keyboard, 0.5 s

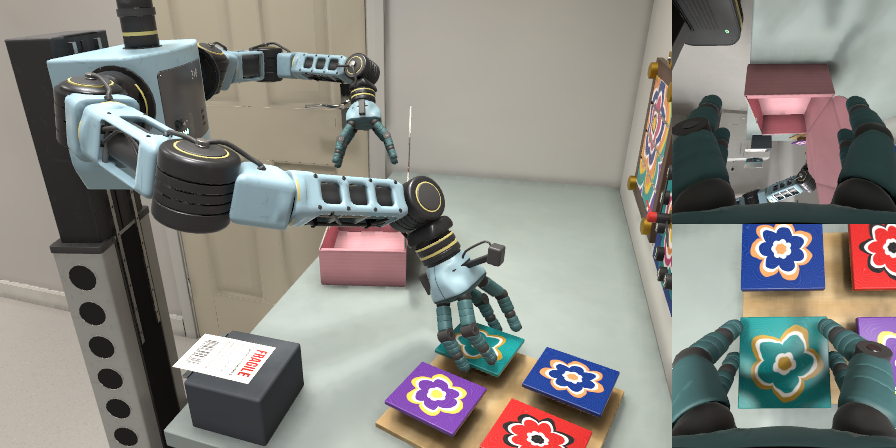R 195 464 620, 45 82 -36, -62 0 -78, 70, tips 19 -46 132, 19 40 133, -19 54 132, -19 -54 132. L 51 362 1194, -2 82 -58, 99 -5 -10, 112, tips 19 66 131, 19 -66 131, -19 -66 131, -19 66 131. Base. Camera 517, -2 40 91, 100 5 0

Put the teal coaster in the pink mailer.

R> x3 thumb 0 4 0 index 0 1 0 middle 0 -9 0 ring 0 9 0
